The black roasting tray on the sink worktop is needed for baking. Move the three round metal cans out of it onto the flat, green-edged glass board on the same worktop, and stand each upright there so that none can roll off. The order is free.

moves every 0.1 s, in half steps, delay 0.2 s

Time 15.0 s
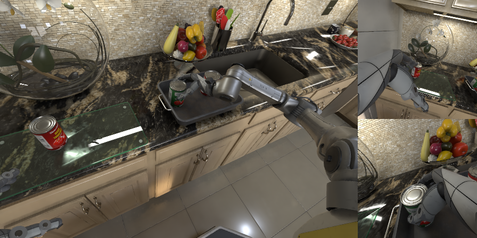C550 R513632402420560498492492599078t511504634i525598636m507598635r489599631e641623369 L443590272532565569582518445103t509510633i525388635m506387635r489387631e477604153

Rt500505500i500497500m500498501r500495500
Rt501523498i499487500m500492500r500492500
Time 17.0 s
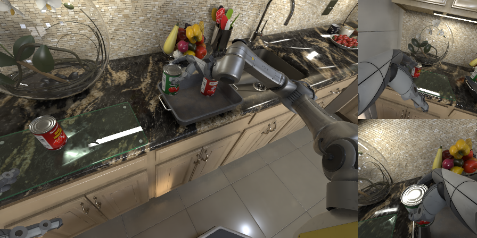C550 R500609394420560491483492598068t512509634i525593635m506594635r489591631e625610379 L443591272532565569582518445103t509510633i525388635m506387635r489387631e477605153

R413506444502480501500t501535494i499481499m500489499e409526499
R411506444502480501500t502538493i499479498m500488498
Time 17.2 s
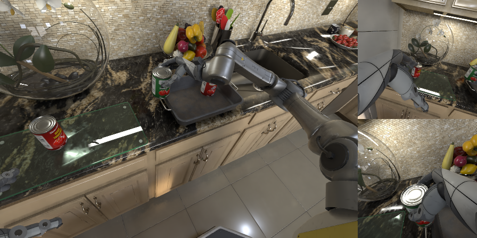C550 R490610389421560487478492597068t512509634i525593635m506594635r489591631e616612380 L443591272532565569582518445103t509510633i525388635m506387635r489387631e477604153

R409508445500480502500t502540492i499478498m500487498r500495500
R409506445500480500500t502541491
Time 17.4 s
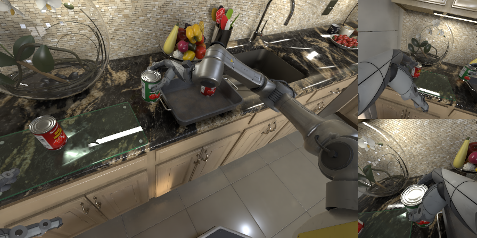C550 R481611383422560481470491595068t512509634i525593636m506594635r489591631e607614380 L443591272532565569582518445103t509510633i525388635m506387635r489387631e477604153

R411506444500480500500t502541491
R411506444500480502500t502541491e410520478
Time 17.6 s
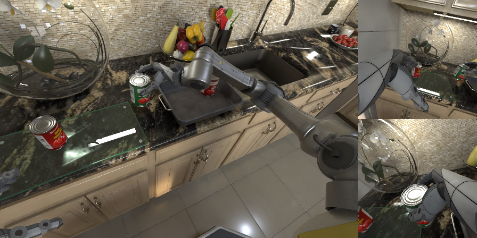C550 R470612377424560475463491593068t512509634i525593636m507594635r489591631e597616379 L443591272532565569582518445103t509510633i525388635m506387635r489387631e477604153

R409508445500480502500t502540492
R409508445500482502500t501539492
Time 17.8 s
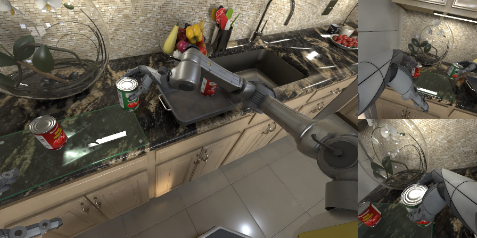C550 R460613371426560470456491590068t512509634i525593636m507594635r489591632e588617377 L443591272532565569582518445103t509510633i525388635m506387635r489387631e477604153

R409508445500486502500t501538493i498479498m500488498
R411512444500486502500t501537493i498480498
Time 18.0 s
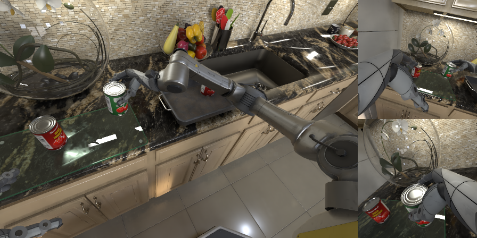C550 R450614366428560464450491586068t512509634i525593636m507594635r489591632e578618374 L443591272532565569582518445103t509510633i525388635m506387635r489387631e477604153

R422522448500488502500t501536493
R437534456500492502500t501535494i499481498m500489498
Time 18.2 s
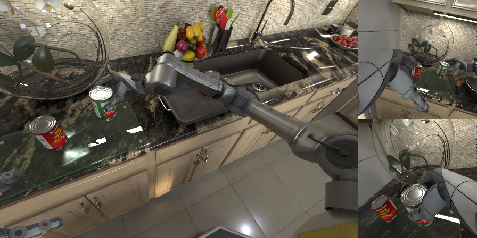C550 R440616360430560461445491583068t512509634i525593636m507594635r489591632e569618371 L443591272532565569582518445103t509510633i525388635m506387635r489387631e477604153

R457538470t501536493e458522463
R475536482t501536493e474524470
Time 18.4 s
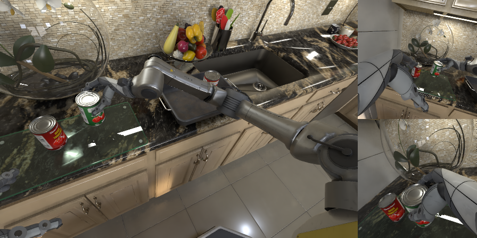C550 R432619355432560458442491581068t512509634i525593636m507594635r489590632e563619367 L443591272532565569582518445103t509510633i525388635m506387635r489387631e477604153

R491522490t501536493
R501506496500500500500t501535494r501496499
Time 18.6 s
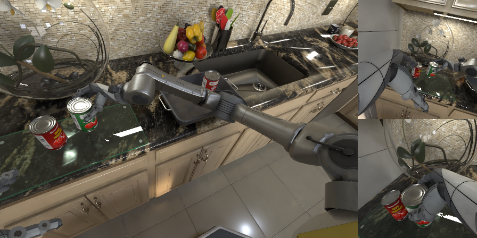C550 R427623352432560457441491580068t512509634i525593636m507594635r489590632e560621364 L443591272532565569582518445103t509510633i525388635m506387635r489387631e477604153

Rt501535494
Rt500535494
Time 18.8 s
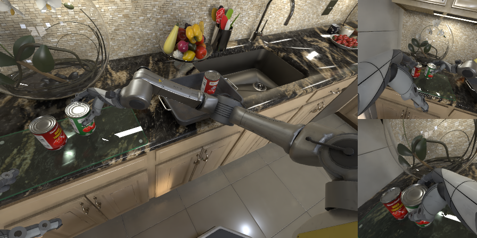C550 R426626352432560457441491580068t512509634i525593635m507594635r489590632e560622364 L443591272532565569582518445103t509510633i525388635m506387635r489387631e477604152

R503498497t500535494r500496500
R503510497t500535494
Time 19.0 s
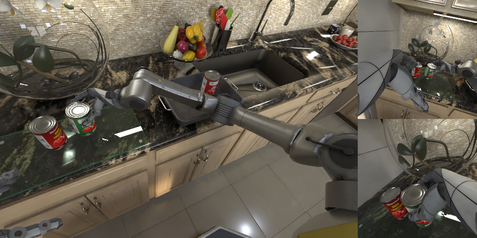C550 R427626352432560457441491580068t512509634i525593635m507594635r489590631e560622364 L443591272532565569582518445103t509510633i525388635m506387635r489387631e477604152

R503522497t500527497i499486499m500492499r500497500
R503522497498500500500t500509500i500495500m500497500r500499500
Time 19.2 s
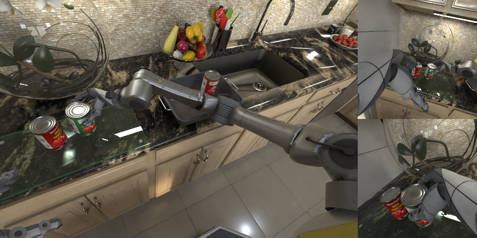C550 R427626352432560457441491580068t512509634i525593635m507594635r489591631e560622363 L443591272532565569582518445103t509510633i525388635m506387635r489387631e477604153

R503514497t500499500i500501500m500501500r500501500
hold
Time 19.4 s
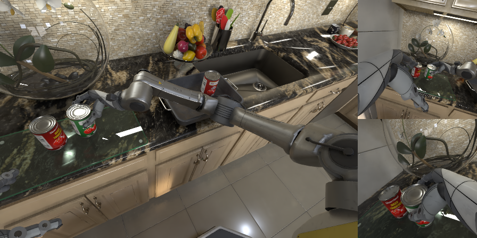C550 R427629352433560457441491580068t512509634i525593635m507594635r489591631e561624363 L443591272532565569582518445103t509510633i525388635m506387635r489387631e477604153

R504500499i500501500m500501500r500502500
Rt500501500i500501500m500501500
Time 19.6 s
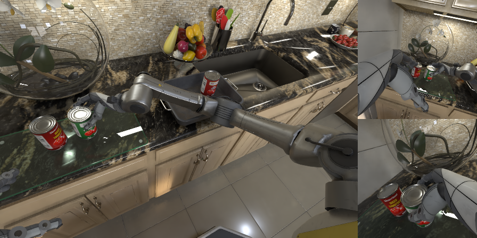C550 R427631351432559456441492580071t511507634i525594636m507595635r489591631e561624363 L443591272532565569582518445103t509510633i525388635m506387635r489387631e477604153

Rt500498500i500503500m500503500r500503500
Rt499494500i500507500m500507500r500507500
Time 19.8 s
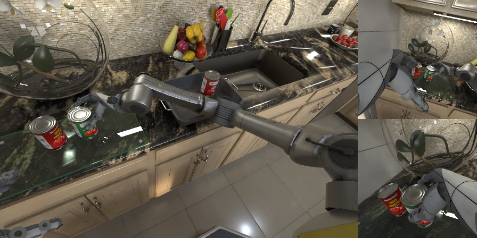C550 R427631351432559456441492580073t511506634i525595635m507595635r489592631e561624363 L443590272532565569582518445103t509510633i525388635m506387635r489387631e477604153

Rt499491499i500508500m500507500r500508500
R502500500t499495500i500504500m500504500
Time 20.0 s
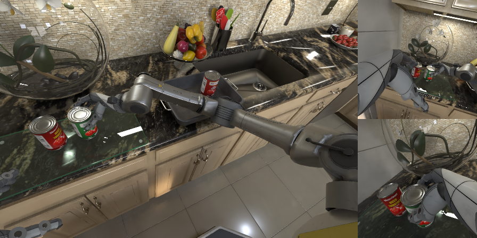C550 R427631351432559456441492580078t511504634i525598636m507598635r489595631e561624363 L443591272532565569582518445103t509510633i525388635m506387635r489387631e477604153

Rt500499500i499500500m499500500
R502498500t500502500i499497500m500498500
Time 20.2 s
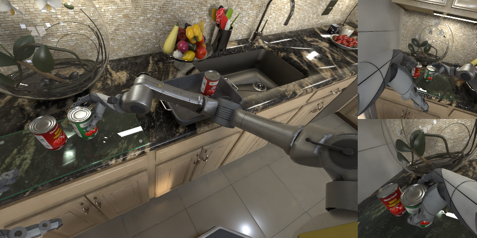C550 R427631352432559456441492580087t510499633i525603636m507602635r489600631e561624363 L443591272532565569582518445103t509510633i525388635m506387635r489387631e477604153

Rt500503500m500498500
Ri500499500
hold
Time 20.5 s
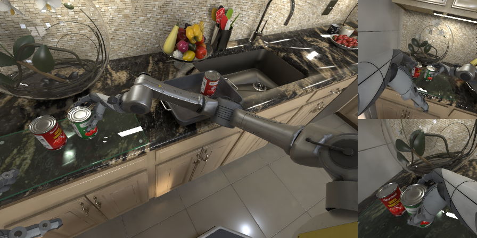C550 R427631352432559456441492580083t511501634i525600636m507601635r489601631e561624363 L443591272532565569582518445103t509510633i525388635m506387635r489387631e477604153

R509484502t499497500i500504500m500503500r500504500
R519460510t499494500i500506500m500506500r500507500
R531434517
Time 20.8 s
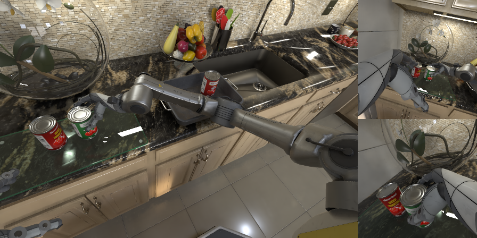C550 R427631352432559456441492580083t511502634i525600636m507601635r489601631e561624363 L443591272532565569582518445103t509510633i525388635m506387635r489387631e477604153

R543416524500502500500i500503500r500503500
R559424530500504500500e533474531
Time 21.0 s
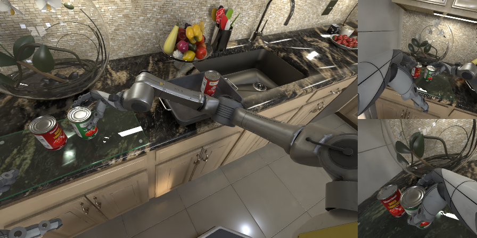C550 R429626353432559456441492580092t510497634i525605636m507605635r489606631e563621366 L443591272532565569582518445103t509510633i525388635m506387635r489387631e477604153

R577446536500508500500
R592470543500512500500
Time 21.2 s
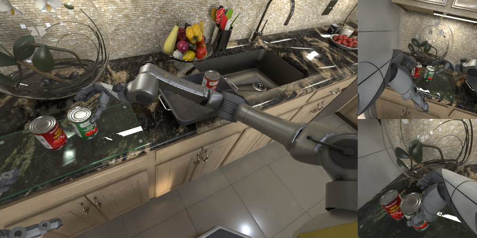C550 R434617356431559457442492581095t510496634i525607636m507606635r489607631e568618370 L443590272532565569582518445103t509510633i525388635m506387635r489387631e477604153

R598486545500514500500
R600496544500514500500
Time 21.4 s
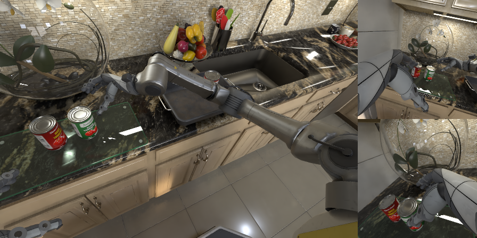C550 R443612361430559460446491583095t510496634i525607636m507606635r489607631e576617374 L443591272532565569582518445103t509510633i525388635m506387635r489387631e477605153

R600500544500516498500e587498519
R600502544500518498500e588498514
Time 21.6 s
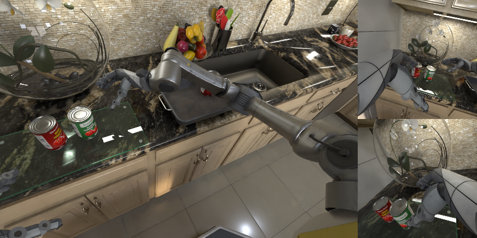C550 R454611366427559464450491586095t510496634i525607636m507606635r489607631e586616377 L443590272532565569582518445103t509510633i525388635m506387635r489387631e477605153

R600502542500518498500e590492512
R600500542500520498500e589488508
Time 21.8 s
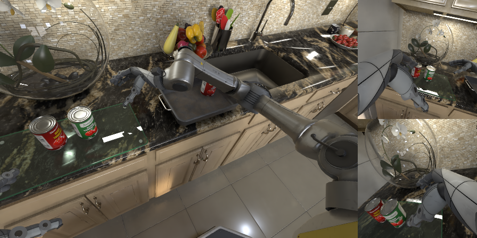C550 R464611371426559469456492589095t510496634i525607636m507606635r489607631e597616379 L443590272532565569582518445103t509510633i525388635m506387635r489387631e477605153

R600500544500522500500e590486504
R600502544500522500500e588486498
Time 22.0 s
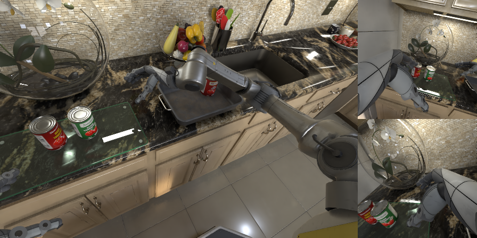C550 R475612376424559474463492592095t510496634i525607636m507606635r489607631e607614380 L443590272532565569582518445103t509510633i525388635m506387635r489387631e477605153

R600502542500522498500e583488493
R600500542501522498500e582488489
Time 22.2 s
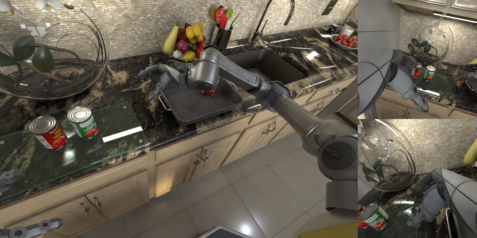C550 R486612382422559481471492595095t510496634i525607636m507606635r489607631e618613379 L443591272532565569582518445103t509510633i525388635m506387635r489387631e477605153

R600500544501522498500e583490485
R600500544500524498500
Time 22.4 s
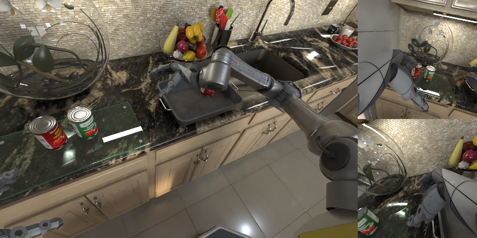C550 R497612387421559487478492597095t510496634i525607636m507606635r489607631e627611378 L443590272532565569582518445103t509510633i525388635m506387635r489387631e477605153

R600502542500524498500
R598502545500522500500
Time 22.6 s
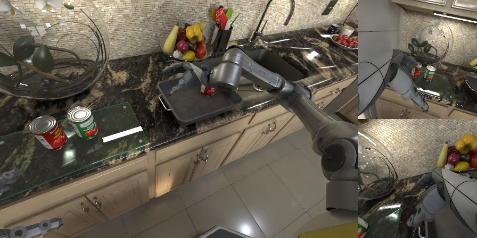C550 R507612392420560494486492599095t510496634i525607636m507606635r489607631e637610376 L443590272532565569582518445103t509510633i525388635m506387635r489387631e477605153

R598500545500522500500
R600502544500522498500
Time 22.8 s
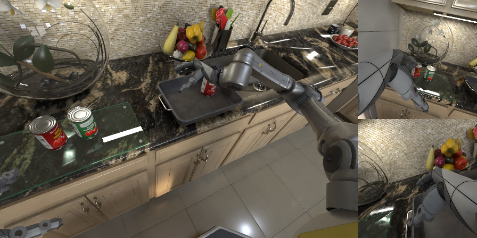C550 R518612397420560501495492600095t510496634i525607636m507606635r489607631e645611372 L443590272532565569582518445103t509510633i525388635m506387635r489387631e477605153

R600504544501522498500
R600504544502520500500
